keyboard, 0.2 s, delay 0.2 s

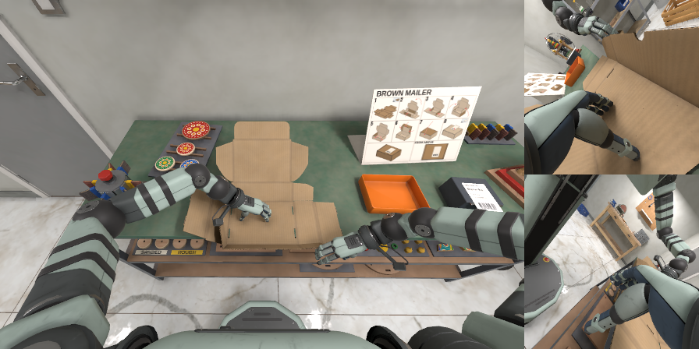R 213 641 176, -23 97 -6, -96 -24 -17, 78, tips 12 -6 105, 18 85 106, 4 85 105, -10 85 102. L -27 657 316, 3 100 0, -100 3 0, 78, tips 13 7 104, 18 -84 105, 4 -83 105, -11 -85 102. Base. Head 0 52. Camera 1470, 0 79 62, 100 0 0

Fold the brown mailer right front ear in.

R> a12 r2 w22 e1 l1 x1 L> x15
